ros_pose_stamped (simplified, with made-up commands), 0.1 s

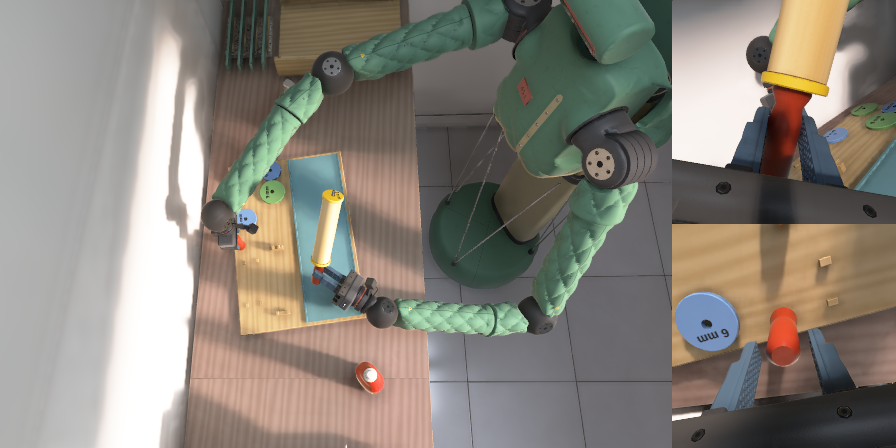R 1058 -57 85, -1 0 -100, 30 95 0, 44. L 853 167 198, 57 -80 20, -56 -56 -61, 27. Base. Camera 875 544 1607, -8 -33 -94, -93 37 -5
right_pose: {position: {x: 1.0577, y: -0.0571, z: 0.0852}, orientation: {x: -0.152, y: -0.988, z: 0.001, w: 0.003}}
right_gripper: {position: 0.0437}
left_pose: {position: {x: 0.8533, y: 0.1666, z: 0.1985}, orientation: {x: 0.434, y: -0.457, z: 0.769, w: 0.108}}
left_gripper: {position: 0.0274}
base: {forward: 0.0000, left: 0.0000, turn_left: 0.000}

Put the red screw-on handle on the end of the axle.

right_pose: {position: {x: 1.0572, y: -0.0574, z: 0.0689}, orientation: {x: -0.152, y: -0.988, z: 0.001, w: 0.001}}
left_pose: {position: {x: 0.8531, y: 0.1665, z: 0.1991}, orientation: {x: 0.435, y: -0.456, z: 0.769, w: 0.109}}
left_gripper: {position: 0.0000}
base: {forward: -0.0001, left: 0.0000, turn_left: 0.000}
